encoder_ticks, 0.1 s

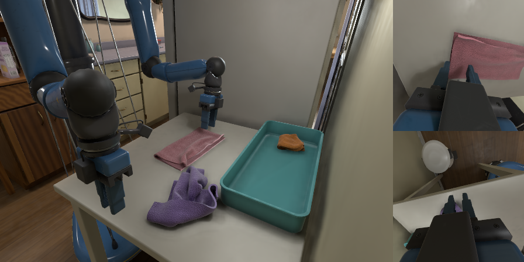R joints 15 14 94 -2 -106 79, 510 -341 893, 3 -4 -100, -100 8 -4, 20. L joints -1 3 100 10 -103 -1, 449 168 848, -1 -17 -98, -8 -98 17, 42. Torso joints 732. Base. Camera 824 -530 1218, -47 76 -45, 85 53 0
2223,2210,3114,2030,847,2942,20,2033,2077,3185,2164,881,2036,42,732,0,0,2048

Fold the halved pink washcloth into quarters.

2223,2210,3114,2029,847,2943,20,2033,2078,3176,2164,888,2036,42,732,0,0,2048
